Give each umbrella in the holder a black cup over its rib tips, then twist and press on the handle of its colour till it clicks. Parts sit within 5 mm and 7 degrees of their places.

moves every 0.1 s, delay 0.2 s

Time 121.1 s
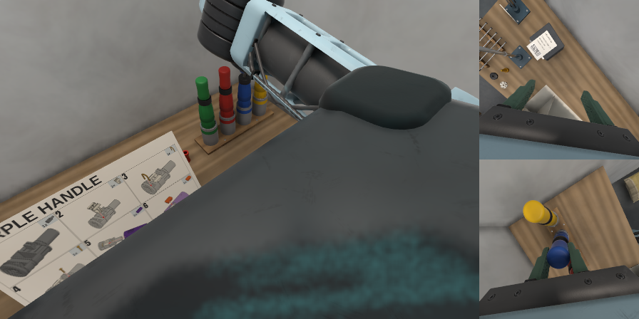C554 R503603416519598509540501408034e500537335 L358587299480598505527500596090e378536219 E460554

R500491501500492500500
R500497500500486500500e498491497
R499502500500489500500
R499505500500495500500
R500508500
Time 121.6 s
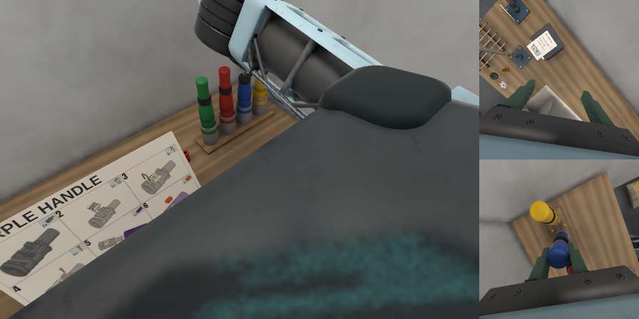C554 R503600416518598511549500413034e499534334 L358587299480598505527500596090e378536219 E460554

R500507501
R500506500
hold
hold
hold
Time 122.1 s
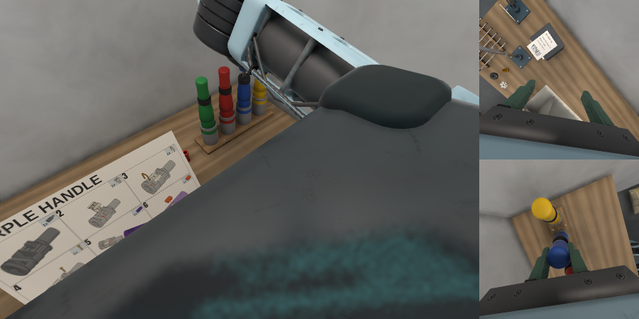C554 R503601417518598512553501415034e499534335 L358587299480598505527500596090e378536220 E460554

R500506500499507500500
R500506500499515500500
R501508500499516501500
R501511500500514501500
R500512500
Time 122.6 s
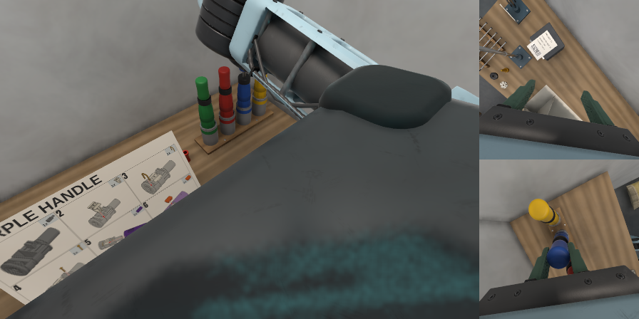C554 R503601417519598510544500410034e500536336 L358587299480598505527500596090e378537220 E460554

R500511500500503500500
R500514499
R500517500
R500518500
R501524500
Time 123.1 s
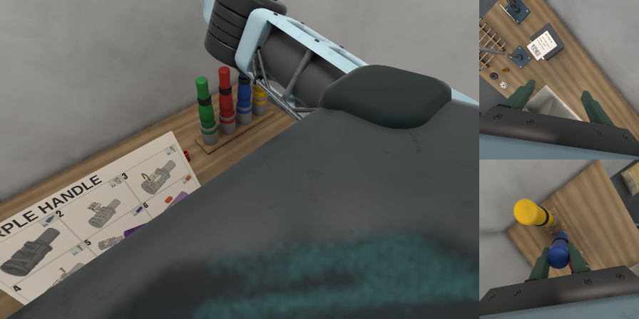C554 R503608416520598507532500405034e501541337 L358587299480598505527500596090e378536219 E460554

R501525500
R501522501
R501511501
R501499501e496492498
R501489501e497487498
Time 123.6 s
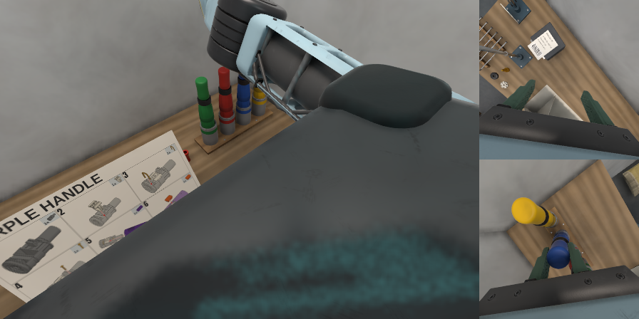C554 R503608418520598508532501405034e502542339 L358588299480598505527500596090e378537221 E460554

R500481500e499486498
R500480499e501489498
hold
R500500500
hold
